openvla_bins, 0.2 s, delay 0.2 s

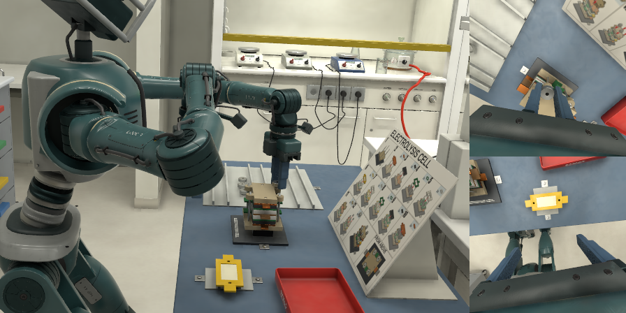R -83 51 1214, -6 96 28, 16 29 -94, 110. L 112 65 1526, -6 95 29, 43 29 -86, 24. Base. Camera 619, 5 -96 -29

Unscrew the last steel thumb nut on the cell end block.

128 128 128 128 128 128 255 128 128 128 133 43 102 0 128 128 128
